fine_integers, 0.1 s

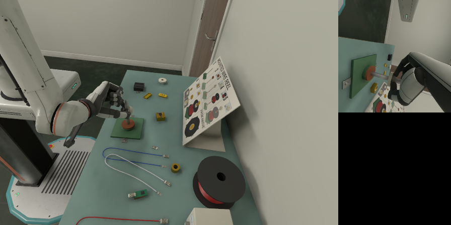R 475 -33 122, 76 44 -48, -49 87 3, 10, tips 23 42 154, 26 85 157, 9 62 93, -14 60 83, -31 58 76. Base. Camera 610 -549 574, 6 75 -66, 99 2 11
47508,-3301,12181,-5066,20223,3396,1010,2311,4233,15446,2571,8500,15687,921,6245,9350,-1439,6018,8323,-3065,5822,7552,0,0,0

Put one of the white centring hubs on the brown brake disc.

47467,-3344,8222,-5060,20266,3353,0,2326,4679,15337,2670,8051,15487,921,6345,9200,-1439,6018,8173,-3065,5822,7402,-5,5,1
